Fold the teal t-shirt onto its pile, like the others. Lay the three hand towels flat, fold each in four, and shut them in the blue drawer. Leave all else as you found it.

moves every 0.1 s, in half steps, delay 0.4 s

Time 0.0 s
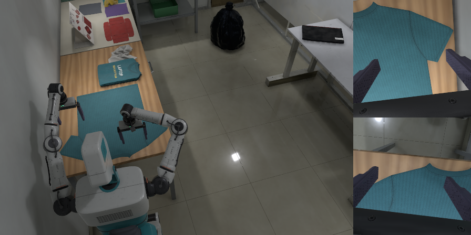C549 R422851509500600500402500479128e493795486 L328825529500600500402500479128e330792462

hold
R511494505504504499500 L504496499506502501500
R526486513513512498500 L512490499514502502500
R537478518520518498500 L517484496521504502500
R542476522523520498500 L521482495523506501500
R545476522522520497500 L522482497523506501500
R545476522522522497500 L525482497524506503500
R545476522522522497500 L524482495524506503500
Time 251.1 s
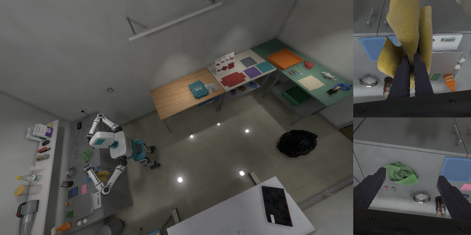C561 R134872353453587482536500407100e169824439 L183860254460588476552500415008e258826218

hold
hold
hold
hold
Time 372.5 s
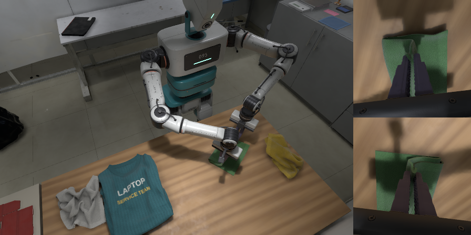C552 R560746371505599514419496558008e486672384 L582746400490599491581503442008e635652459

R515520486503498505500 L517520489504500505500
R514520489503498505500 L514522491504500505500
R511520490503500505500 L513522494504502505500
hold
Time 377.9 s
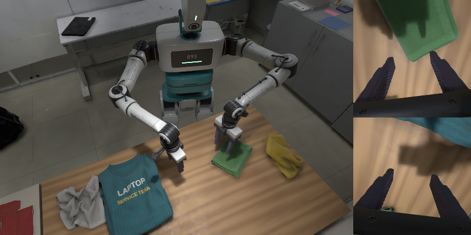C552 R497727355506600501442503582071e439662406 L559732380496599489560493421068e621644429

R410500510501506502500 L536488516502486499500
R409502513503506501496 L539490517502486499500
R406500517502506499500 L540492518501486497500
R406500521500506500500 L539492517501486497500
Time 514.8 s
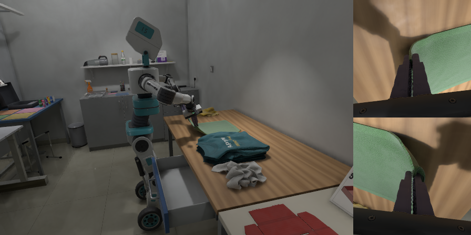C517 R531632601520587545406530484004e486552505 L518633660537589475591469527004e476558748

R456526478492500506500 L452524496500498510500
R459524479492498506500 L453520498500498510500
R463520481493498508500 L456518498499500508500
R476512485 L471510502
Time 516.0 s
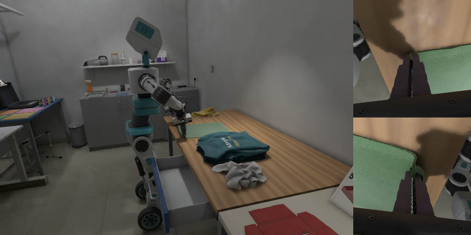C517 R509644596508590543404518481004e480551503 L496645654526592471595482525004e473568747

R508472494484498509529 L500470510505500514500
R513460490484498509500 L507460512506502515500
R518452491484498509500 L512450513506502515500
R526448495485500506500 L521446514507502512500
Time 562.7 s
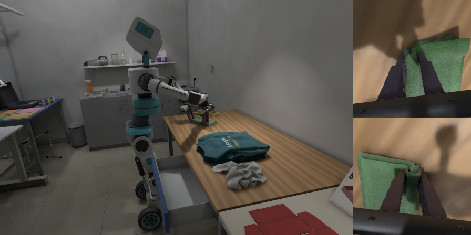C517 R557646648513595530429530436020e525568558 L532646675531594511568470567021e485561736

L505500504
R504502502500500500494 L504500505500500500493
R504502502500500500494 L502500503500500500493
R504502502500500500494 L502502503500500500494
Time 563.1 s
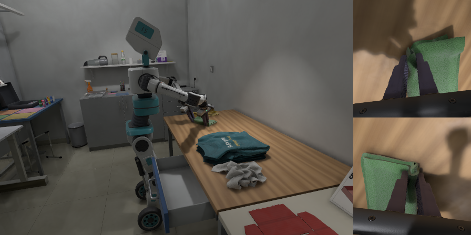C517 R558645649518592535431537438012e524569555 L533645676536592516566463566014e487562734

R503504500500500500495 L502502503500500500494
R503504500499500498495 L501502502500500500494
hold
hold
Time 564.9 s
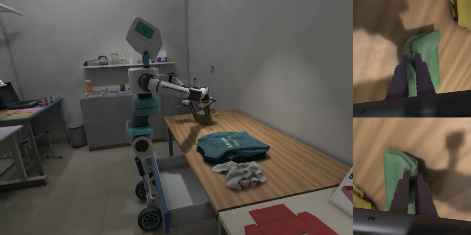C517 R563630653518592535431537438010e527563558 L537630680536592516566463565012e486553737

R506434505497500502500e507462512 L508432507
R500438500497498502500 L500436500498498501500
R491440494498494501500 L490442493498494501500
R482446486500494503500 L480446483498494501500
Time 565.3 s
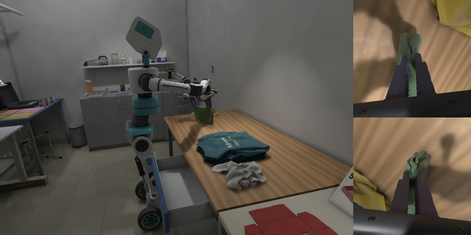C517 R566613656516593533430535438010e529555563 L540613683534593514567466566012e485543740

R477448480498494504500 L473446475498494501500
R469448473497494502500 L463450468498494501500
R463450468498492501500 L455452461500494503500
R455454461498492501500 L448454454500494503500
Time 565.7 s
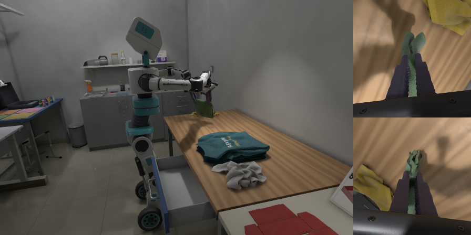C517 R564600655514594532431533435010e530547563 L538600682532594514565467568012e484537740

R455458461497494502500 L449458453498494501500e513466470
R471476475 L467476470
R490492493 L488492491
hold
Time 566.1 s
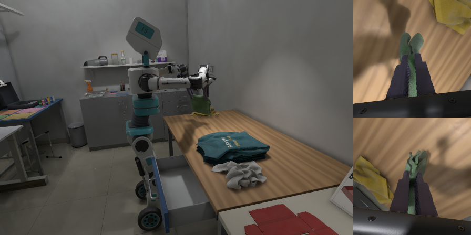C517 R558591649512594532434532432010e529544558 L531590675531594514563468571012e486532737

hold
R500500500500498500500
hold
hold
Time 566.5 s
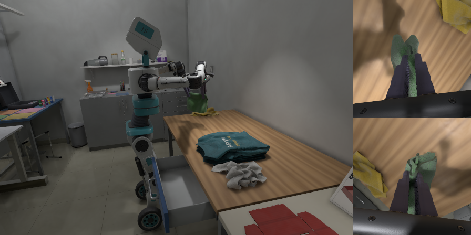C517 R552586645510595531435530430010e527541553 L525586669530594514562469572012e488528733

hold
hold
B495500500
B487500500
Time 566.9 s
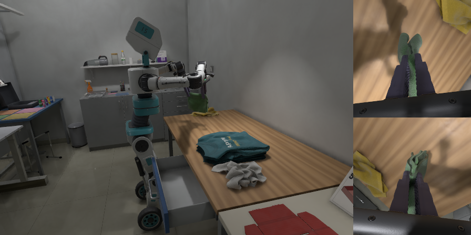C517 R553586645510594531435530430010e528541553 L525586669530594514562469572012e488528733

B477500500
B468500500
B460500501
B453500501
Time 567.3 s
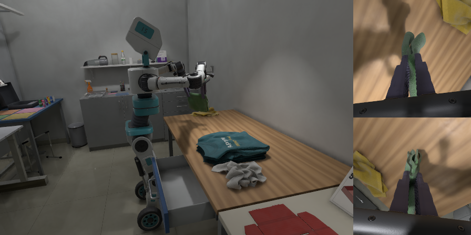C517 R551586644510595531435530430010e525541553 L523586669530594514562469572012e485528732

B447500501
B441500501
B437500501
B434500501
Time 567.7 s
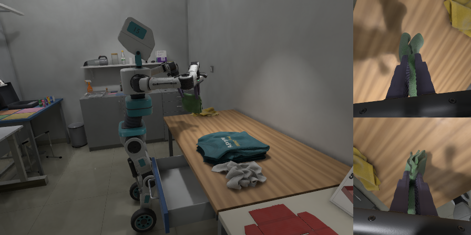C517 R537586641510595531435530430010e514541550 L509586666530594514562469572012e474528730

B432500501
B432500501
B433500501
B435500501
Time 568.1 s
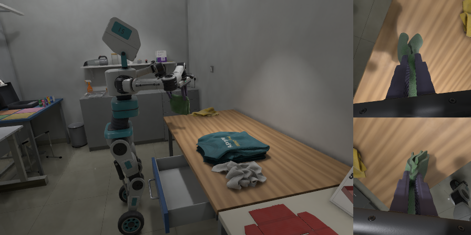C517 R511586635510594531436530430010e490541544 L483586659530594514561469573012e449528723

B438500501
B442500501
B448500501
B455500501
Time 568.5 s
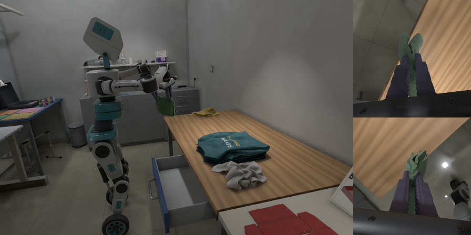C517 R482586627510594531436530430010e461541537 L454586652530594515561469573012e420528716

B463500500
B471500500
B480500500
B489500501
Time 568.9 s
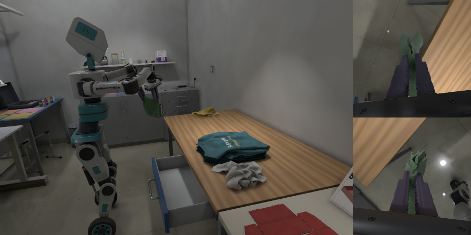C517 R458586621510594531436530429010e436541530 L430586646530594515561469573012e395528710

B497500499
B500500494
B501500488
R499500498 B500500481
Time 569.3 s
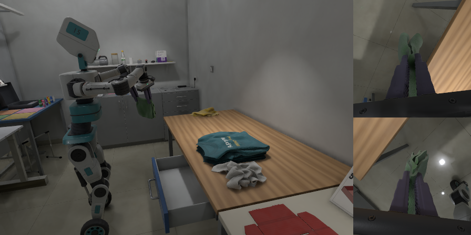C517 R447586619510594531436530429010e423541527 L419586643530594515561469573012e382528706

B500500474
R500500497 L500500497 B499500467
B499500461
B500500456
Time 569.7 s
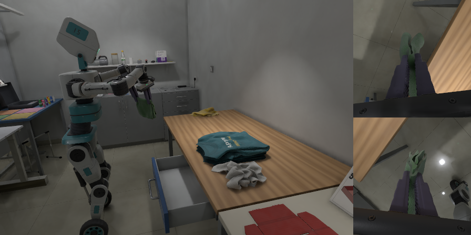C517 R447586614511595531434530431010e420541523 L420586640531594514563469571012e385528704

B500500450
R500500500500502500500 B500500445
R499500498 B500500440
L499498498500502500500 B500500435
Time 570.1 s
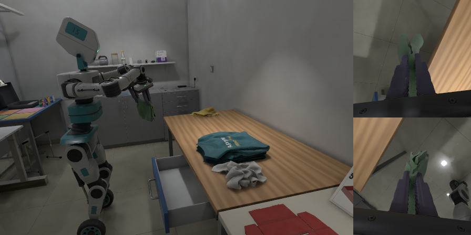C517 R447586599514594529427530439010e410541512 L423586628532594510571469563011e396528696

B500500430
B500500427
L500500500 B500500424
R499500498 B500500422
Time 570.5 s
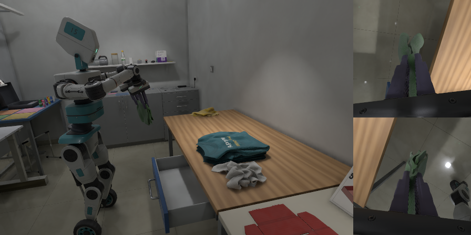C517 R445586580519594527418530452010e397541501 L426586611533594505580469551011e407528685

B500500420
B500500418
B500500417
B500500416
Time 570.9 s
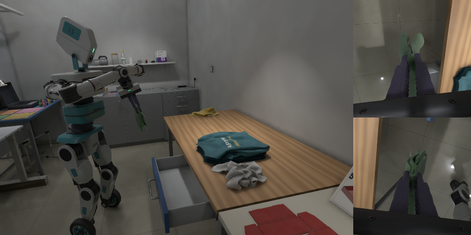C517 R437586552525594522409530472010e373541487 L425586587533594497590469532011e423528664

B500500416
B500500417
B500500419
L500500500 B500500421
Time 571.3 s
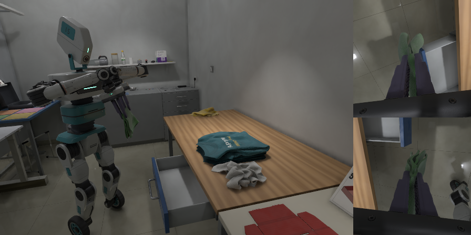C517 R420586524529594515405530495010e342541477 L418586561531594489595469508011e435528636

B500500423
B500500426
B500500429
B500500433
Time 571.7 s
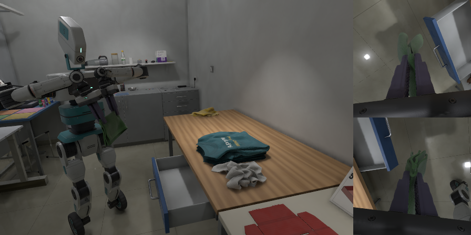C517 R397586502532594507407530520010e309541476 L404586538528594481594469484011e439528606

B500500438
B500500442
R502500499 B500500447
B500500453
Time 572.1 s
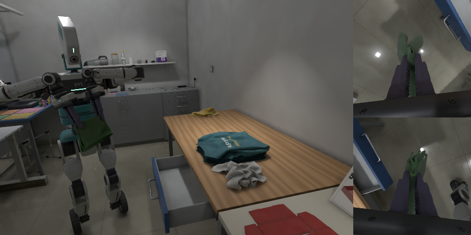C517 R372586487533594500413530540010e280541482 L387586521523594476588469463010e437528579

B500500459
R501500502 L501500502 B500500465
B500500471
B500500478
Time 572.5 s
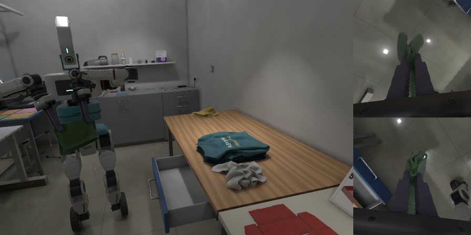C517 R351586480532594494422530554010e259541491 L372586511518594472580469449010e431528559

B500500484
R503498500 L503500500 B500500491
B501500499
B505500508
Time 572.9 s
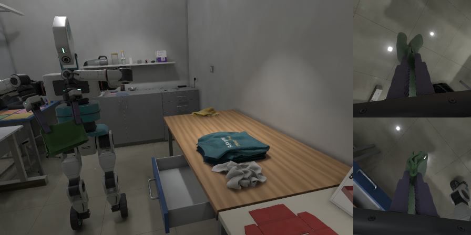C517 R339586478532594491428530562010e247541499 L363586506515594470575469441010e425528547

B512500517
B519500527
R503502498 B526501536
L503500500 B532502545
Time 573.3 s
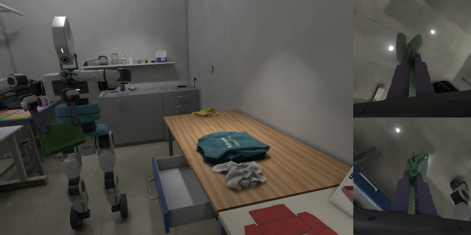C517 R337586477531594490429530563010e245541501 L361586505515594470574469440010e424528544

B537502553
B541502560
R502502499 L502500499500498500500 B546502566
R502502499500498500500 B549503571
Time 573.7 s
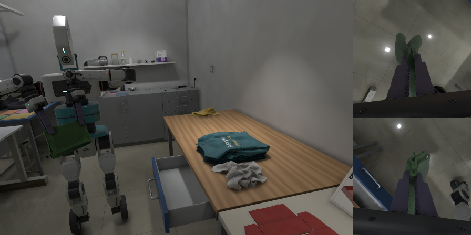C517 R354586469532594494422530555010e261541482 L375586500518594472580469448010e434528545

B552504575
B554504578
R502498503 L501500502 B555504579
B554504579
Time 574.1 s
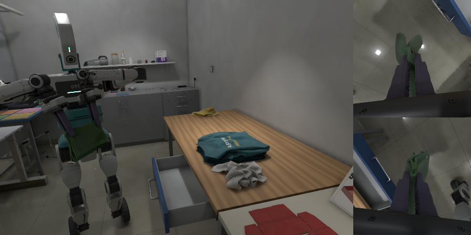C517 R383586461533594499414530541010e283541461 L398586495523594475587469463010e445528548

L500500503500498500500 B553504578
B552504576
B550504572
B546503566
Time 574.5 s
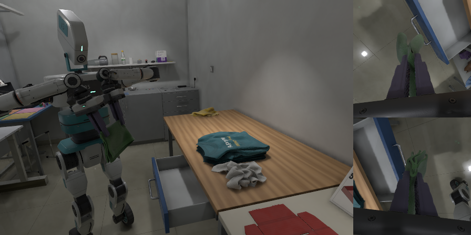C517 R424586458532595508407530519010e327541434 L431586494528594481594469484010e464528557

L500500500 B541502560
R497498500 B536502553
B531501546
B526501537
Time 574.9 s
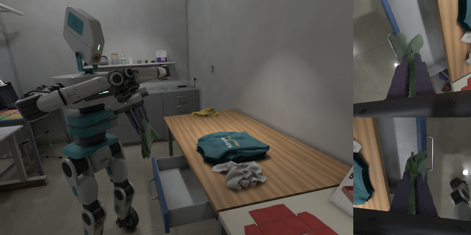C517 R463586464529595515405530498010e375541419 L461586501531594488595469507010e479528571

L499498498 B519501528
B512500518
R496498498 B505500508
L496498498
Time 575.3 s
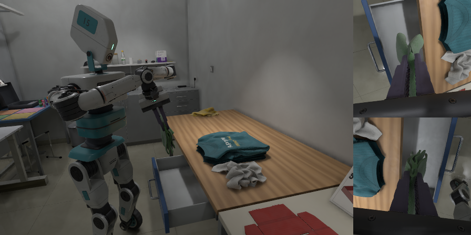C517 R488586473527595519406530483010e410541415 L481586510533594493593469521010e488528582

L497498500500500500500
hold
hold
hold
